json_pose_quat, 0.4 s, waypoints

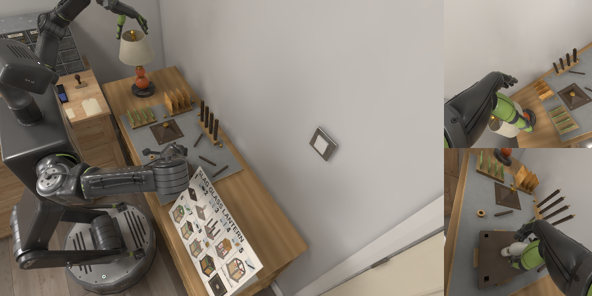R 429 -76 110, -1 -3 -100, 56 83 -3, 41, tips 15 19 125, 24 75 125, 6 75 126, -10 40 66, -21 39 60. L 447 356 498, 0 0 -100, -100 0 0, 96, tips 15 12 123, 21 -106 124, 4 -106 125, -13 -107 122, -28 -104 102. Base. Camera 192 -756 1130, 36 51 -78, 86 -50 8
{"right": {"position": [0.429, -0.076, 0.110], "rotation": [0.001, 0.291, 0.957, -0.014], "gripper": 0.041, "thumb": [0.015, 0.019, 0.125], "index": [0.024, 0.075, 0.125], "middle": [0.006, 0.075, 0.126], "ring": [-0.010, 0.040, 0.066], "little": [-0.021, 0.039, 0.060]}, "left": {"position": [0.447, 0.356, 0.498], "rotation": [0.002, 0.707, -0.707, 0.000], "gripper": 0.096, "thumb": [0.015, 0.012, 0.123], "index": [0.021, -0.106, 0.124], "middle": [0.004, -0.106, 0.125], "ring": [-0.013, -0.107, 0.122], "little": [-0.028, -0.104, 0.102]}, "base": [0.000, 0.000, 0.000]}

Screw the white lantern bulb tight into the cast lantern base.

{"right": {"position": [0.431, -0.078, 0.111], "rotation": [0.001, 0.260, 0.966, -0.013], "thumb": [0.015, 0.018, 0.125], "little": [-0.021, 0.040, 0.060]}, "left": {"rotation": [0.001, 0.707, -0.707, 0.000]}}
